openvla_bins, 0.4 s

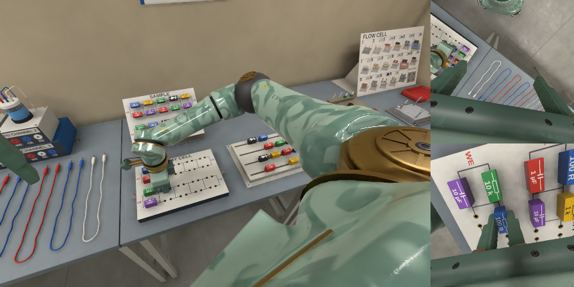R -170 147 628, 0 70 72, -32 -68 66, 16. L -266 64 190, 0 70 72, -72 50 -48, 110. Base. Head -44 46. Camera 596, 0 -69 -72

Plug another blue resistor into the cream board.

128 129 127 127 128 128 63 128 128 128 128 128 128 255 128 128 128 128 128
